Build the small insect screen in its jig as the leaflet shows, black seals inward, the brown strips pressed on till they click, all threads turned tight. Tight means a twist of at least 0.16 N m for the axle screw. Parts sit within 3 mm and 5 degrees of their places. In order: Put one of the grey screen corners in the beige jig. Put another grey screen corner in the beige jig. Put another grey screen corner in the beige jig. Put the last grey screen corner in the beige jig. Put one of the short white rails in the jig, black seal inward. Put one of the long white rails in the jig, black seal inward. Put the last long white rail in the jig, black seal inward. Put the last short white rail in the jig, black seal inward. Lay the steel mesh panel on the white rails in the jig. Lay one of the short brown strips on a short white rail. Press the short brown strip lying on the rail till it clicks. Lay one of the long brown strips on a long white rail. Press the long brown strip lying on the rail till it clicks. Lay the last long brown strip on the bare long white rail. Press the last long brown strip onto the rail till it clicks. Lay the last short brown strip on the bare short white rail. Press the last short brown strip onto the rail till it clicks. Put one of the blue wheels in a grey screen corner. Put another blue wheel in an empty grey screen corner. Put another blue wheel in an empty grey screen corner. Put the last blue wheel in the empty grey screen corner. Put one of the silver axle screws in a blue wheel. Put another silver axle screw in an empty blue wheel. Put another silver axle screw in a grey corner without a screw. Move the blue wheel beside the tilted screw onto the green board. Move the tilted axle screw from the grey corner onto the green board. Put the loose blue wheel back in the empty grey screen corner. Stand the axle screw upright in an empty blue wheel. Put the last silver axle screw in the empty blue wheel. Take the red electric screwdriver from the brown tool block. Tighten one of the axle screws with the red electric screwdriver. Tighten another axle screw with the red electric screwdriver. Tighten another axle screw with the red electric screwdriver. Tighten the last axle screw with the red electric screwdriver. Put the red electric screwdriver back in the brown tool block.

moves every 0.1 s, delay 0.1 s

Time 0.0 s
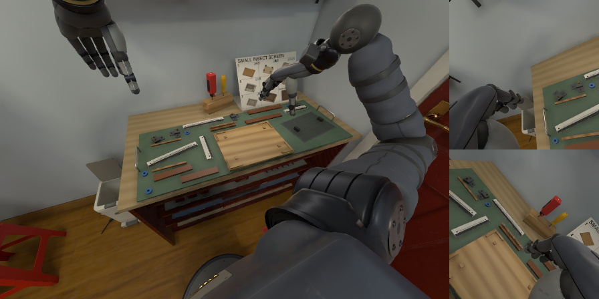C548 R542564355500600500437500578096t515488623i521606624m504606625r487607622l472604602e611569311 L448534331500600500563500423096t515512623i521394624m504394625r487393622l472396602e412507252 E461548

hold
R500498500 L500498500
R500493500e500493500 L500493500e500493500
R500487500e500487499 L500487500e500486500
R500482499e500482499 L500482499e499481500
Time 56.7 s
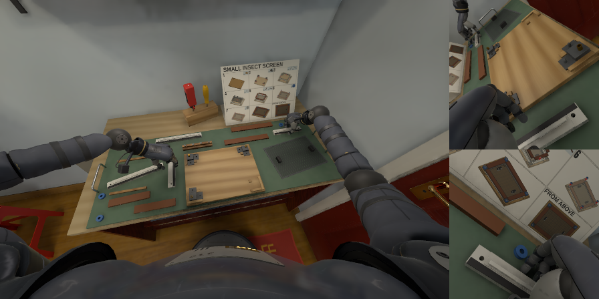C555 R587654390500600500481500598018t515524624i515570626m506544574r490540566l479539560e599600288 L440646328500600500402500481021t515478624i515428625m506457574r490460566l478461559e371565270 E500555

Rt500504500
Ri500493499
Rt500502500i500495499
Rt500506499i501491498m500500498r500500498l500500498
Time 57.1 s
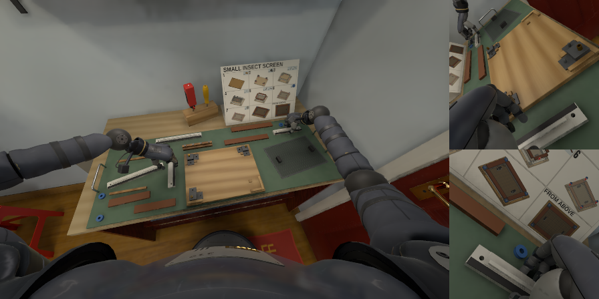C555 R587654390500600500481500598015t515525625i515567626m506544574r490540566l479539560e599600288 L440646328500600500402500481021t515478624i515428625m506457574r490460566l478461559e371565270 E500555

Rt501511497i502488496m500500497r500500497l501500497
Rm500500497r500500497
Rt501513497i502487497m500500497r500500497l501501497
Rm500500497r500500497
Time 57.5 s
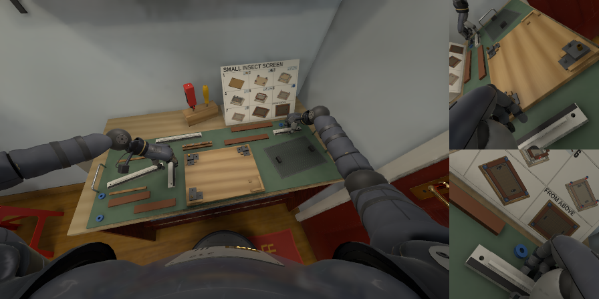C555 R587654390500600500481500598014t516526624i515566625m507544571r490540563l479540557e599600288 L440646328500600500402500481021t515478624i515428625m506457574r490460566l478461559e371565270 E500555

R500500498m500500497r500500497l500500498
R501500495t500512497m500500497r500500497l500500498
R501500493
R502500492m500500497r500501497l500501498
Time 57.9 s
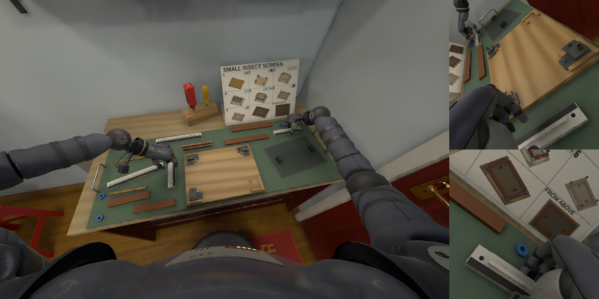C555 R588654388500600500481500598013t515526624i515566626m507544567r490540559l479540554e600601286 L440646328500600500402500481021t515478624i515428625m506457574r490460566l478461559e371565270 E500555

R502500493
R501501497t501512497m500500497l500501498
hold
Rm500501498r500501499
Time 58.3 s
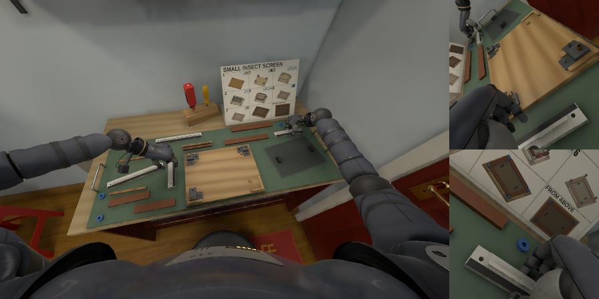C555 R588654386500600500481500598013t515526624i515566626m507544564r490541557l478541552e601602284 L440646328500600500402500481021t515478624i515428625m506457574r490460566l478461559e371565270 E500555

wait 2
Rt501506499i501494499
Rt500501500i500499500m500499501r500499500
Rt500499500i500502500
Rt500498500i500503500
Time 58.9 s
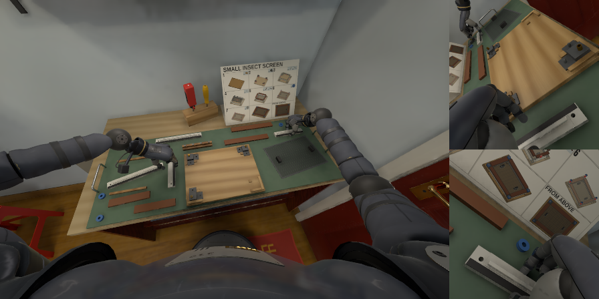C555 R588654386500600500481500598016t515524625i515567626m507544564r490541557l478541551e601602284 L440646328500600500402500481021t515478624i515428625m506457574r490460566l478461559e371565270 E500555

Rt500497500i500504500
Rt500495500i500507500m500500502r500500502l500499501
Rt500497500i500507500m500500506r500499504l500499504
Rt500499500i500506500m500500506r500500507l500499503
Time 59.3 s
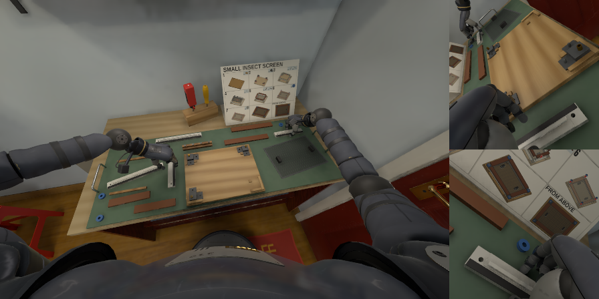C555 R588654386500600500481500598022t515520625i515572626m507544566r491540559l478540553e601602284 L440646328500600500402500481021t515478624i515428625m506457574r490460566l478461559e371565270 E500555

Rt500501500m500500506l501499505
Rm499500505l501499504
R500495500i499502500r500500502l501499504
R500486500m500500502r500500502l500500502
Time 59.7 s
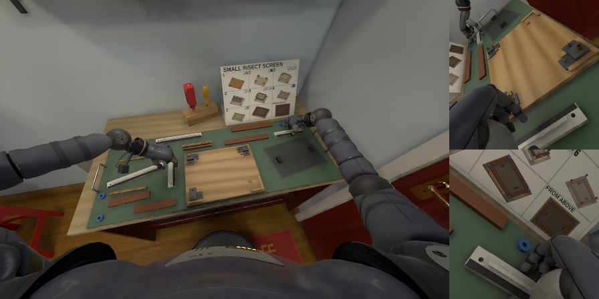C555 R588653386500600500481500598023t515521625i515575626m506544573r491540564l479539558e601601284 L440646328500600500402500481021t515478624i515428625m506457574r490460566l478461559e371565270 E500555

R502475504i500499500
R505466508500499500500i500497500
R511469518500498500500
R519483531500498500500
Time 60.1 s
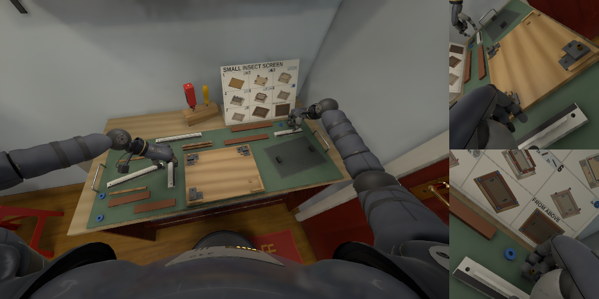C555 R591641391500600500479500598022t515521625i515573626m506543574r491540566l479539559e602596289 L440646328500600500402500481021t515478624i515428625m506457574r490460566l478461559e371565270 E500555

R519500534500498500500
R514514527500498500500
R508517515
R504509505
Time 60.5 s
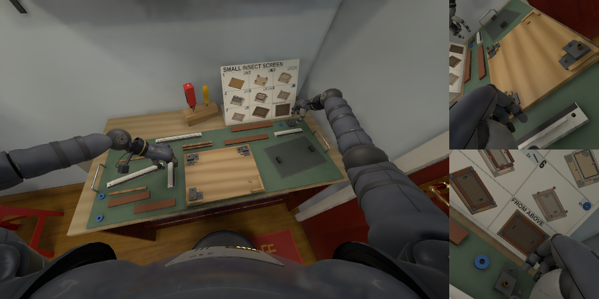C555 R597644402500600499477501597022t515521625i515573626m507543574r491540566l479539559e593587301 L440646327500600500402500481021t515478624i515428625m506457574r490460566l478461559e371565269 E500555

hold
hold
hold
R499509501t500499500i500501500
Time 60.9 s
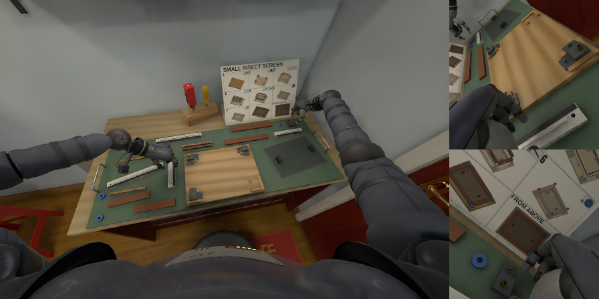C555 R597645402500600500477500597022t515521625i515573626m507543574r491540566l479539559e592586302 L440646328500600500402500481021t515478624i515428625m506457574r490460566l478461559e371565270 E500555

R499516501
R499516501
R500513501
R500510500
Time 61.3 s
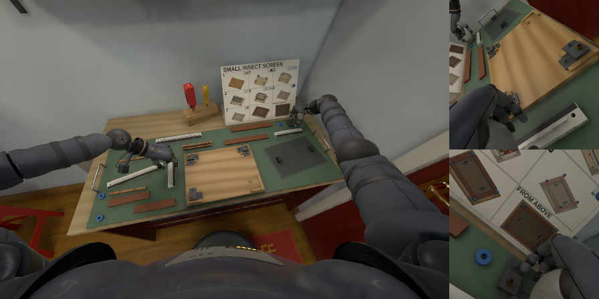C555 R597651402500600500477500597023t515520625i515573626m507544574r491540566l479539559e588585305 L440646328500600500402500481021t515478624i515428625m506457574r490460566l478461559e371565270 E500555

R500508499
hold
Ri500501500
hold
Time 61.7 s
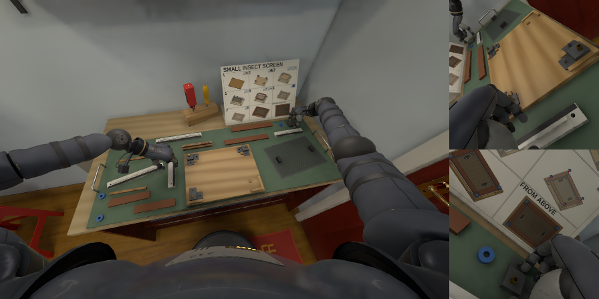C555 R597653403500600500477500597023t515520625i515573625m507544574r491540566l479539559e587585306 L440646328500600500402500481021t515478624i515428625m506457574r490460566l478461559e371565270 E500555

hold
Rt500506500i500495500
R501500499
hold
Rt500500499i500495500
Rt500499500i500495500
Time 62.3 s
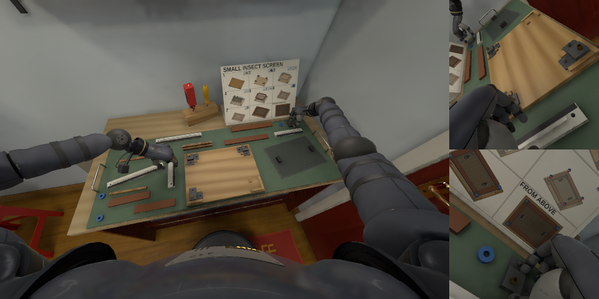C555 R597653402500600500477500597016t515525625i515569625m507544574r491540566l479539559e587585305 L440646328500600500402500481021t515478624i515428625m506457574r490460566l478461559e371565270 E500555

Ri500495500
Rt500504499i500498499
R500499500t501510498i501495498m500500498r500500498l500500499
R500493500t501514497i501491497m500500497r500500497l501500497
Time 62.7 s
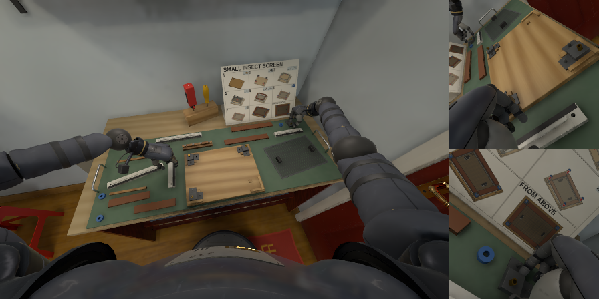C555 R597653402500600500477500597016t515524624i515566625m507544574r491540566l479539559e587585305 L440646328500600500402500481021t515478624i515428625m506457574r490460566l478461559e371565270 E500555

R499484500500499500500m500500497
R496477494501495500500i502490498m500500497r499500497l501501497
R491473487501490500500m500500497r499500497
R484480475501486500500m500500497l500500498
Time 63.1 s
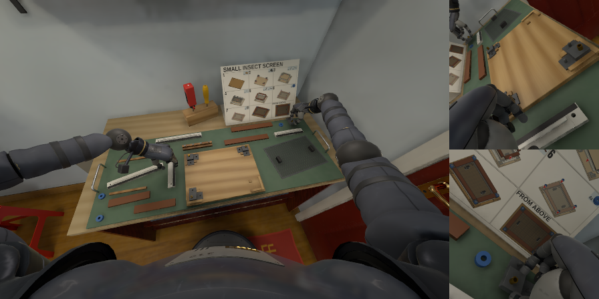C555 R596647401501600500474500596014t515526624i515566625m507544571r490540562l479540556e592588301 L440646328500600500402500481021t515478624i515428625m506457574r490460566l478461559e371565270 E500555

R477489466501483500500t501510498i501489497m500500497r500501497l500500498e527520467
R474497461501482500500
R473499461501481500500m500500497r500501497l500501498
R473500461501481500500
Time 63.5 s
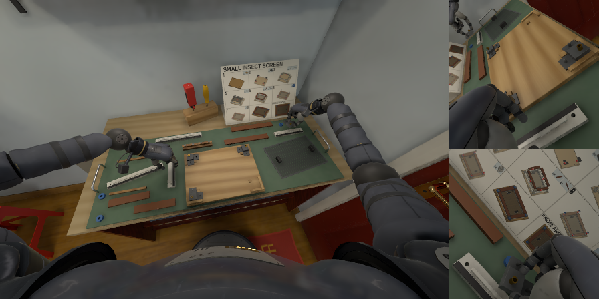C555 R587641388501600503452498588014t515526624i515566625m507544567r490541559l479540554e603596288 L440646328500600500402500481021t515478624i515428625m506457574r490460566l478461559e371565270 E500555

R473500461501482501500m500500497r500501498l500501498
R473500461501482501500
R473500461501482501500
R473501461501482501500m500501499r500501499
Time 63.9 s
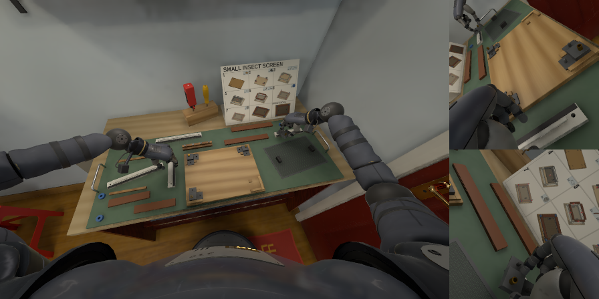C555 R575640371501600505429497571014t515526624i515566625m507544564r490542557l478541552e609601276 L440646328500600500402500481021t515478624i515428625m506457574r490460566l478461559e371565270 E500555

R474501462502482501500
R474500462502482501500
R474500462501482501500
R474500462501482501500
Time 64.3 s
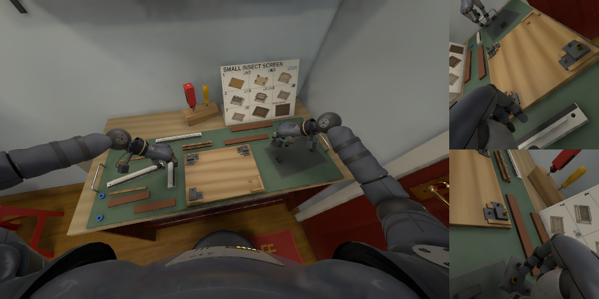C555 R564641354499600508413495549014t515526624i515566625m507545563r490543556l478541551e614602267 L440646328500600500402500481021t515478624i515428625m506457574r490460566l478461559e371565270 E500555

R473500462501482501500
R473500462501482501500
R474500462500482502500
R474500462500482502500
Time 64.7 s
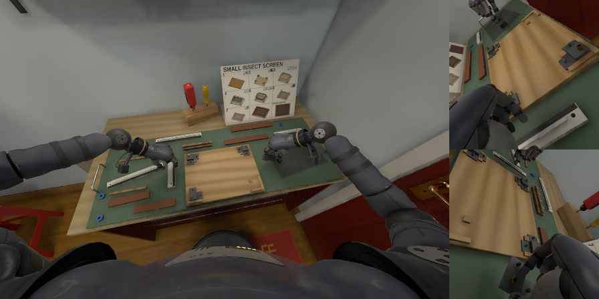C555 R550641335495599509402493520014t515526624i515566625m507545563r490543556l478541551e616603260 L440646328500600500402500481021t515478624i515428625m506457574r490460566l478461559e371565270 E500555

R474500463501482501500
R475501463501482501500
R477502466501484502500
R483509475500487501500
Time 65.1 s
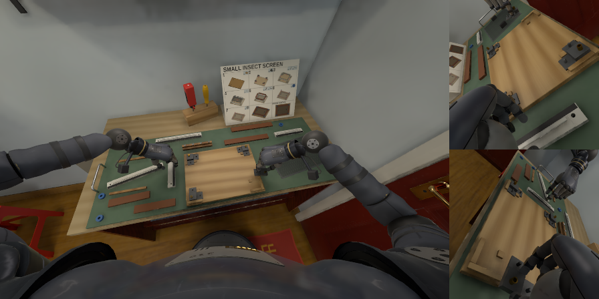C555 R539641318490599509401491493014t515526624i515566625m507545563r490543556l478541551e616605258 L440646328500600500402500481021t515478624i515428625m506457574r490460566l478461559e371565270 E500555

R490515485500491501500
R495511494500495501500
hold
R500500500
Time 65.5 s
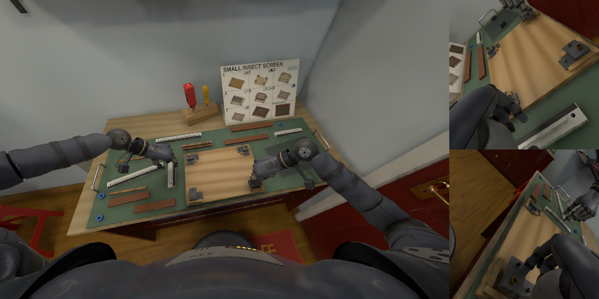C555 R535645313488599508402490481014t515526624i515566625m507545563r490543556l478541551e614607257 L440646328500600500402500481021t515478624i515428625m506457574r490460566l478461559e371565270 E500555

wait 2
R500503499499501500500
R500506499498502500500
R500506499
R500505500
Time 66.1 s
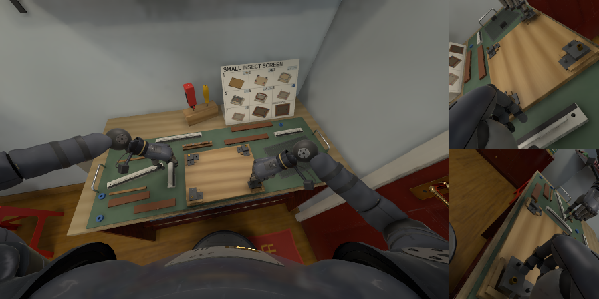C555 R535647312488599506402490483014t515526624i515566625m507545563r490543556l478541551e614607257 L440646328500600500402500481021t515478624i515428625m506457574r490460566l478461559e371565270 E500555

R501503499
R502501498
R502500499
R502500499500500499500
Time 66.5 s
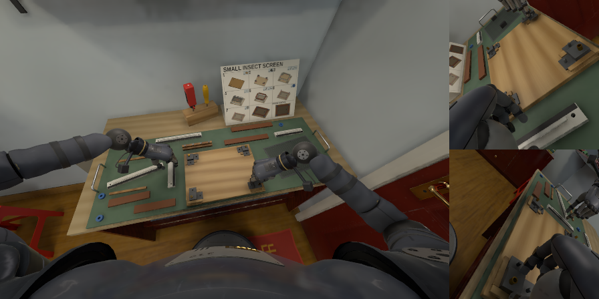C555 R535648312488599507402489483014t515526624i515566625m507545563r490543556l478541551e614607256 L440646328500600500402500481021t515478624i515428625m506457574r490460566l478461559e371565270 E500555

R500501500498500497500
R499502501495500494500
R498503501494500492500
R497503502495500493500
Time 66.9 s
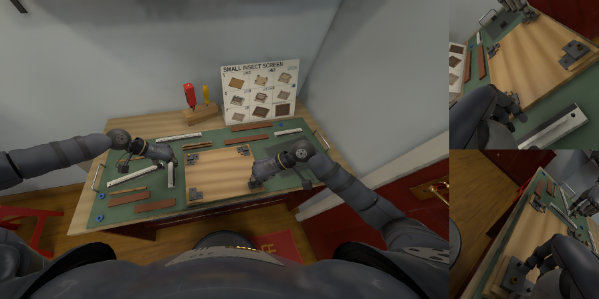C555 R535648312493600503402493483014t515527624i515567625m507545563r490543556l478541551e613607259 L440646328500600500402500481021t515478624i515428625m506457574r490460566l478461559e371565270 E500555

R498501501497500496500
hold
hold
Rt501508498i501492498 Lt500502500i500498500
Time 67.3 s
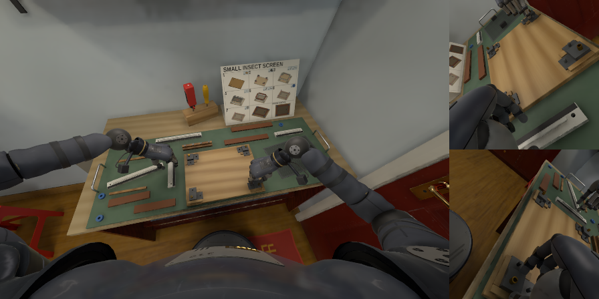C555 R535649312500600498401500484014t515526624i515567625m507545563r490543556l478541551e611608263 L440646328500600500402500481021t515478624i515428625m506457574r490460566l478461559e371565270 E500555

Rt500503500i500497500
Rt500499500i500501500
Rt500498500i500502500
Rt500496500i500503500
Ri500503500
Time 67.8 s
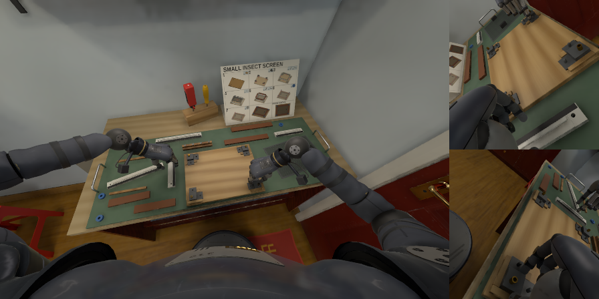C555 R535649312500600498401499484016t515525624i515569625m507545563r490543556l478541551e611608263 L440646328500600500402500481024t515480624i515426625m506457574r490460566l478461559e371565270 E500555

Rm500500501r500500501l500500501
Rm500499505r500500503
R500499500t500499500i500501500m500499506r500499503l501498505 L500501500
R500491500m500500506r500498506l500499503 L500508500
